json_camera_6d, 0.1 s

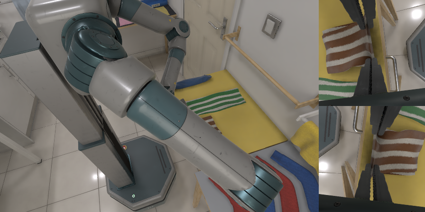R 169 174 919, 35 37 86, 87 -47 -15, 6. L 142 106 978, 45 61 65, -87 47 15, 2. Base. Camera 1641, -9 -63 -77
{"right": {"position": [0.169, 0.174, 0.919], "rotation": [-0.350, -0.801, 0.485, 0.869, -0.472, -0.151], "gripper": 0.006}, "left": {"position": [0.142, 0.106, 0.978], "rotation": [0.213, 0.631, -0.746, -0.867, 0.474, 0.154], "gripper": 0.002}, "base": [0.000, 0.000, 0.000]}

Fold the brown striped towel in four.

{"right": {"position": [0.150, 0.190, 0.930], "rotation": [-0.361, -0.797, 0.485, 0.839, -0.504, -0.205], "gripper": 0.008}, "left": {"position": [0.124, 0.122, 0.988], "rotation": [0.203, 0.638, -0.743, -0.837, 0.507, 0.206], "gripper": 0.001}, "base": [0.000, 0.000, 0.000]}
